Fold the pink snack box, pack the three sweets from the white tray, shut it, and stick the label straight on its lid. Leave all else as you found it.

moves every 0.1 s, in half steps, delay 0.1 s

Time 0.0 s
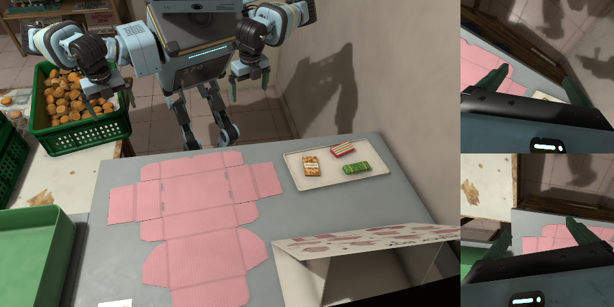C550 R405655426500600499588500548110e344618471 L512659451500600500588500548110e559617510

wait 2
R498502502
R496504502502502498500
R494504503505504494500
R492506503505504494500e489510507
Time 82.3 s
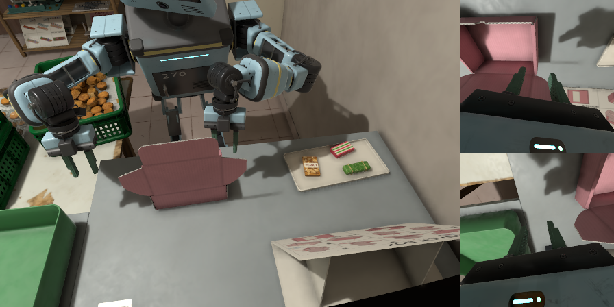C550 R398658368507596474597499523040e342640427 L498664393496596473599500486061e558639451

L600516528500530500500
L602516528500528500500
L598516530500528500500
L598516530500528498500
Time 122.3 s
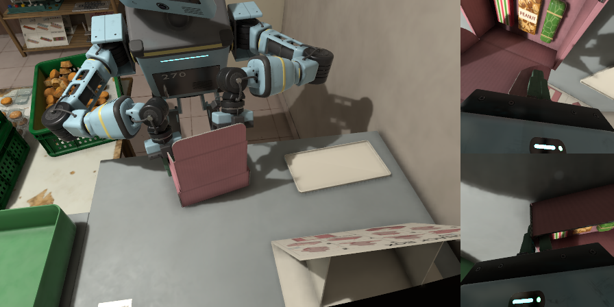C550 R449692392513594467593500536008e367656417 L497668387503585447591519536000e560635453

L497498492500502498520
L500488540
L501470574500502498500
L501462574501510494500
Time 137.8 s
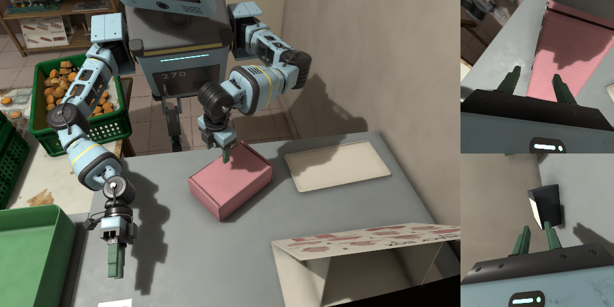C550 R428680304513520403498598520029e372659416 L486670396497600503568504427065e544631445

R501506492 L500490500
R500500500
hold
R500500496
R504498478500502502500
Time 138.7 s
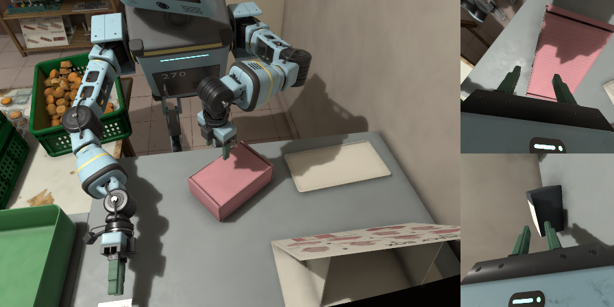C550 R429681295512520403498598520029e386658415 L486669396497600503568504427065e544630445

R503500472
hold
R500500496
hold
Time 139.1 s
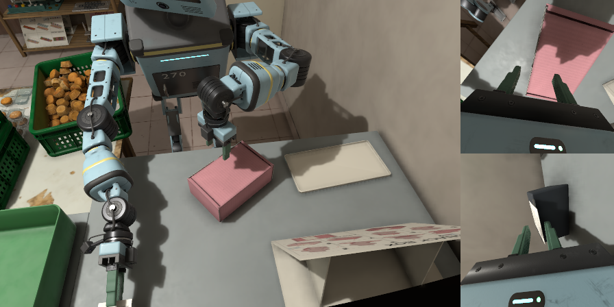C550 R430681291512520403497598520029e394658415 L486669396497600503568504427065e544630445

hold
R500500500500500500470
hold
hold
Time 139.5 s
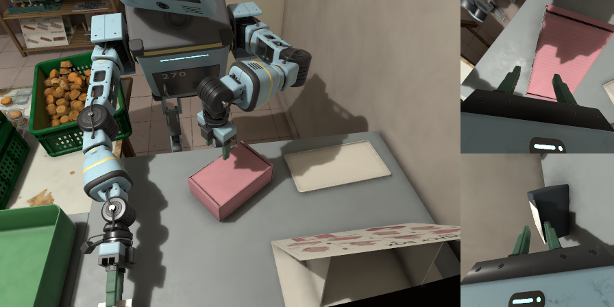C550 R430681291512520403498598520015e394657415 L486669396497600503568504427065e544630445

hold
hold
hold
R500488500
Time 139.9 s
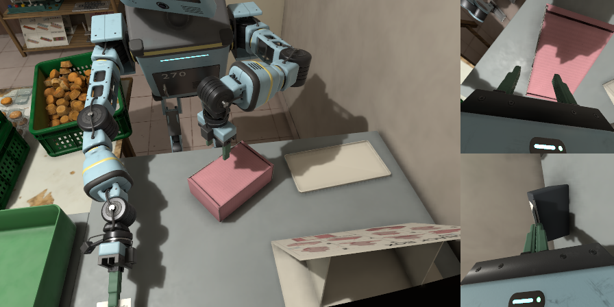C550 R430681291512520403498598520000e394657415 L486669396497600503568504427065e544630445

R500474500
R500466500
R500462500
R502458500
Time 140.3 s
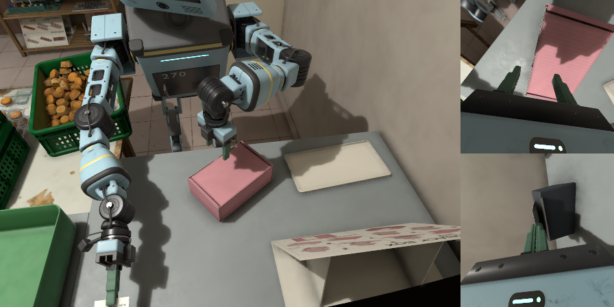C550 R430675291511520403498598520000e391654414 L486669396497600503568504427065e544630445

R502450502e484466494
R503446508
R510448517500498500500
R524462539502492500500
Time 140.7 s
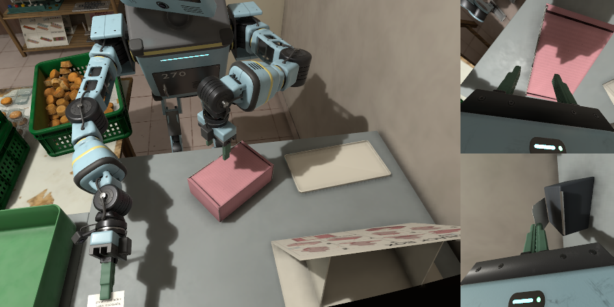C550 R431664292512520403497598520000e386647413 L486669396497600503568504427065e544630445

R536474560500488500500
R544486579500486500500
R551494591500484500500
R555500598500482500500e449498509
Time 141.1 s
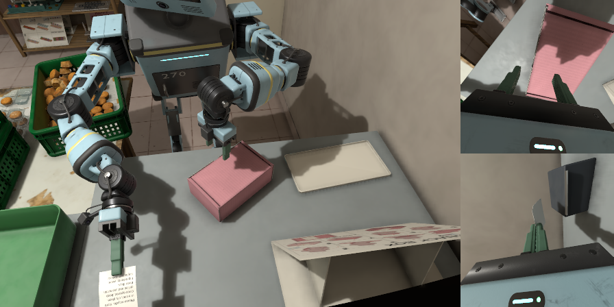C550 R439659307520520404495598520000e372646415 L486669396497600503568504427065e544630445

R557500596500482498500
R559500596500482500500
R559498598500482500500
R555500598500482500500
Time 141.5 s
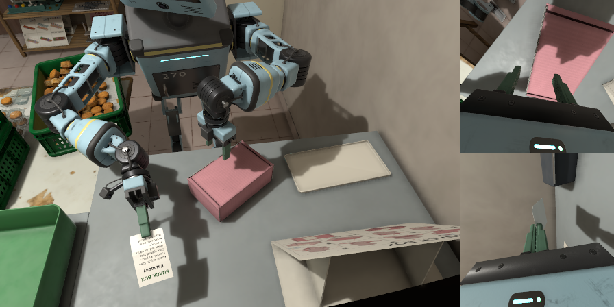C550 R451659328533520408493598519000e365647416 L486669396497600503568504427065e544630445

R557500598500482500500e490500503
R557500596500482500500e500498500
R557500596500482500500e506500499
R557500598500482500500e510500497
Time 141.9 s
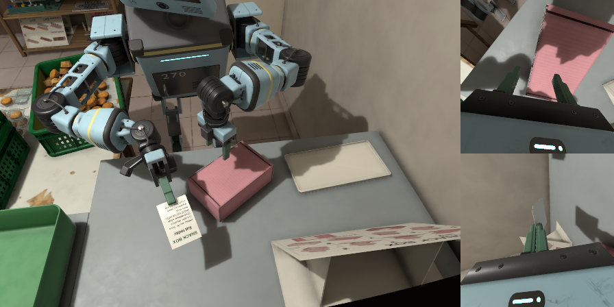C550 R463658349545520413490598518000e364647417 L486669396497600503568504427065e544630445

R555500598500482500500 L506500499500500502460
R555498596500482498500 L539492490497494508460e533494515
R557498596500482498500 L574486481493488511460
R559498598500482500500 L593484477490486515460
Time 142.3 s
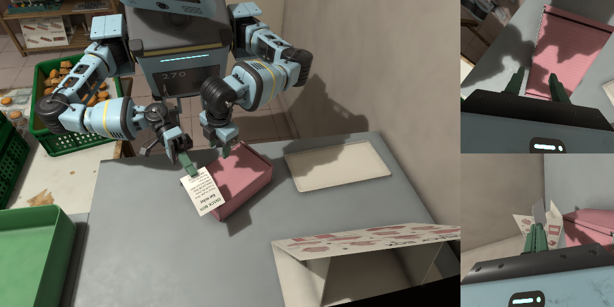C550 R475658371556520420489598516000e368648416 L492668395494600501570505429035e551629448

R553502594500484502500 L591486477490488515472
R539516572500488500500e531510495 L591484477490488515500
R526530545500492500500 L585486478493488513500
R512524521 L554492487495492508500
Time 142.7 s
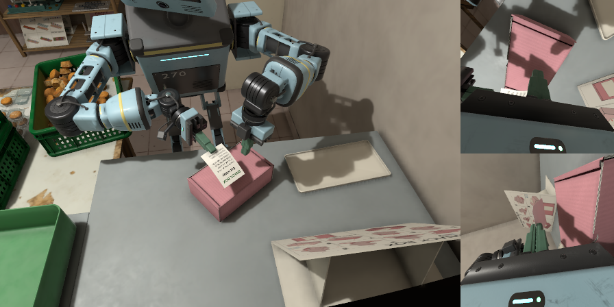C550 R485661388564520426487598515000e375650415 L512664390482598493576509436000e564632456

R503510506502498500500
hold
R498498498 L498500500500500500500
R498502498 L496502496
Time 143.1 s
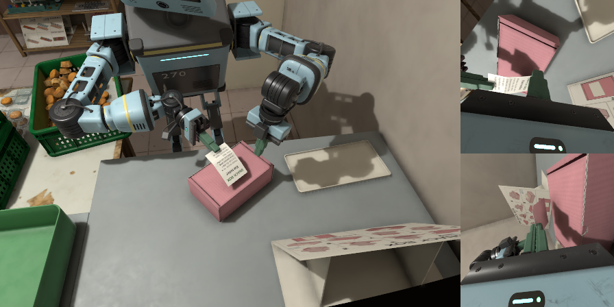C550 R486663390565521427486598515000e375651415 L516664389480598491577510437000e565632457

R496520498 L472512477
R494538497 L446522458
R492544497 L435528449
R494540499 L436528452e436502459
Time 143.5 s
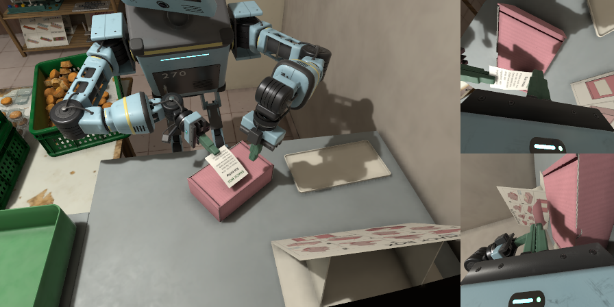C550 R486668390565521427486598515000e374656416 L508667382480598491577510437000e555634450

R498534500e498518504 L451530463e451504471
R500528500e500512502 L466534475e465510485
R500524500 L483538488
R500526502 L494542497
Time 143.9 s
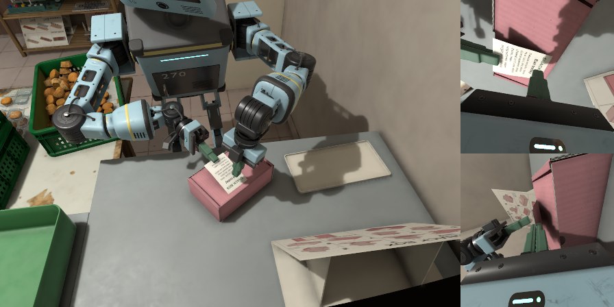C550 R485675389565521427486598515000e373660416 L498674375480598491577510437000e547636446

R500512500 L498536500
L500534502
L500520500
hold
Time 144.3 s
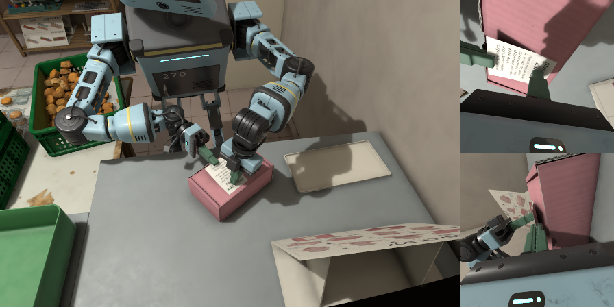C550 R485677389565521427486598515000e373661417 L498680375480597491577510437000e548639446

hold
R500500500500500500510
hold
hold
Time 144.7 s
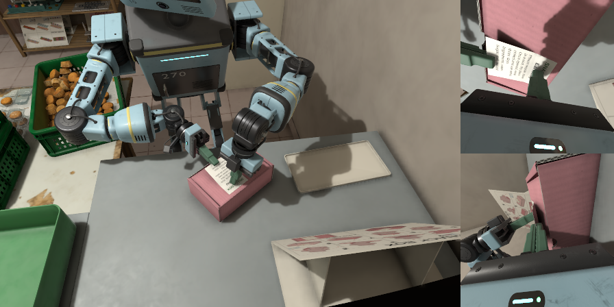C550 R485678389565521427486598515008e373661417 L498680375480598491577510437000e548639446

hold
R493500507
R482498520
R471496531
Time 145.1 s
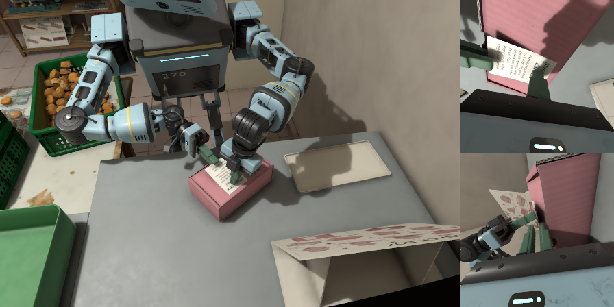C550 R484677391565521427486598515010e372661417 L498680375480598491577510437000e548639446

R464490535
R457478544e467488505 L502502500
R446462557e461478506 L502486500
R453464552e467478505 L488478515
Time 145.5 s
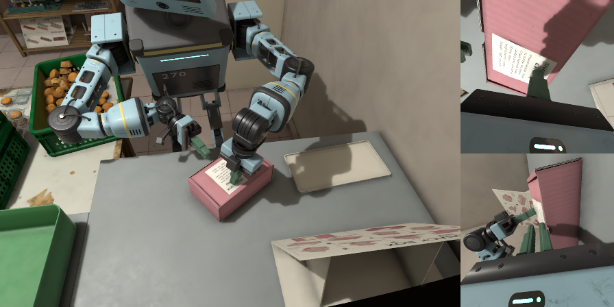C550 R475674400565521427486598515010e365659418 L498680375480598491577510437000e548638446

R477480528e486490503 L464484539
L462502542
R502500498 L482514520
L496520504
